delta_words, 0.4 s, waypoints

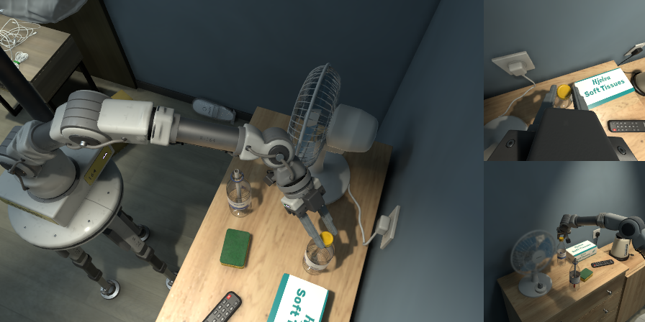R 149 808 267, 45 77 -46, -72 0 -70, 31. Camera 1032, -3 87 49, 100 4 0

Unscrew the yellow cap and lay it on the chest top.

R left 1 down 16 near 1 tipaway 1 ccw 35 tipleft 2 close 30
